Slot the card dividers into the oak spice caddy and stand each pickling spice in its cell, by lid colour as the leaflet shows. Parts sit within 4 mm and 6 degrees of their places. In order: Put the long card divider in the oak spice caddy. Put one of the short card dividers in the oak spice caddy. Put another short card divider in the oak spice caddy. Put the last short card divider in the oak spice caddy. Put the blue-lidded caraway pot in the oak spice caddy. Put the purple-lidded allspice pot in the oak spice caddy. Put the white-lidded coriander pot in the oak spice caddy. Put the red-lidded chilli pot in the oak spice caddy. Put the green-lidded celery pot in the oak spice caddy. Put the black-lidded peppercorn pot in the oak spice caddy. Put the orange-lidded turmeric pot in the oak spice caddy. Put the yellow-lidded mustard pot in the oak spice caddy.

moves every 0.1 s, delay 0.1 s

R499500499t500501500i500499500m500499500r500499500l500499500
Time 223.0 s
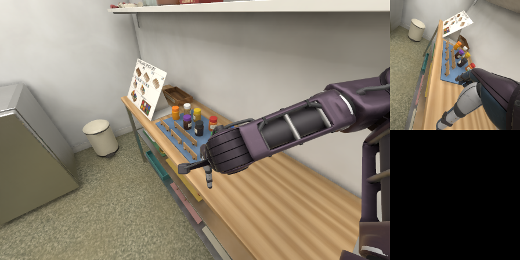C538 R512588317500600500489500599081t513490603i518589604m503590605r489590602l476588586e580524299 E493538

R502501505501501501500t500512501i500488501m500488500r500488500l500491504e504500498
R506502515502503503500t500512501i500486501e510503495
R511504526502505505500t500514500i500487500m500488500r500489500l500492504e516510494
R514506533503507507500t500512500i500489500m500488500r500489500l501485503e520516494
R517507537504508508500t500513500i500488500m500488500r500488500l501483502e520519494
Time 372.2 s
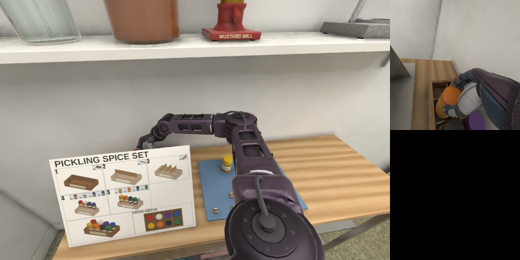C538 R449622363482595473417500555035t513513604i520562605m505562605r492536547l482535543e537568338 E450538

R500517499501500500500
R500515499
R500512499e497503500
R500506499e499500500
Re500499500
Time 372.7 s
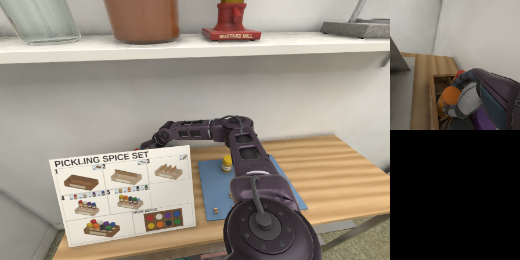C538 R449630363482595474417500555035t513513604i520562605m505562605r492536547l482535543e536571337 E450538

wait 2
Rt500519496
Rt500515498i499493499m500493499
Rt500505500i500498500m500497500
R500499499t500499500i500501500m500501500
Rt500497500i500503500m500503500
Rt500495500i500505500m500505500
Rt500493500i500509500m500509500r500500501l501498502
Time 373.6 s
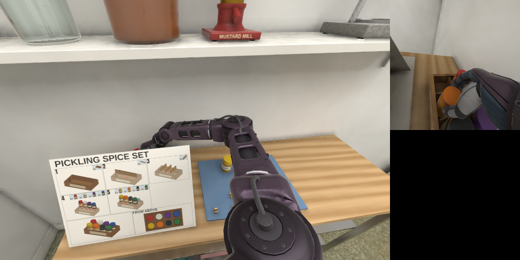C538 R449631363482595474417500555041t513511605i520564606m505564606r492536547l482535543e536571338 E450538

R500497498t500496500i500507500r500498505l500499502
R500486498t499499500m500504500r500499504l500499505
R501474499l500499504
R509466501500499500500r500500502l500500502
R519466504500498500500l500500501
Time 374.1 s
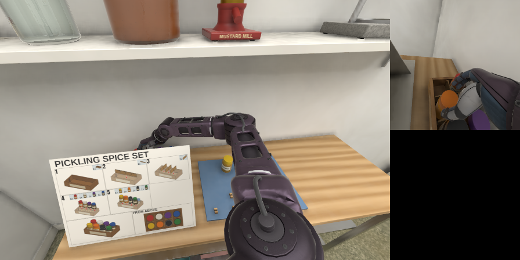C538 R450624363482595474417499555053t513507605i520572606m505572606r492535552l482533548e537569338 E450538

R534476507500497500500r500500502l500500501
R545486509499496500500r500500502l501499502
R552494508499496500500l501500501
R553496506499496500500l501500501
R553497502499497500500r500500501
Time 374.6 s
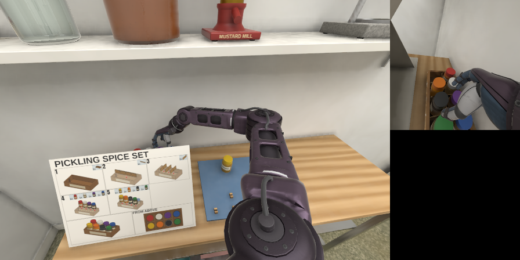C538 R470615367483595472414500551052t512507605i520572606m505572606r492534554l482533549e552563335 E450538

R553498500499497500500
R553499498500497500500
R554500497500497500500
R553500496499497500500
R553501495499497500500
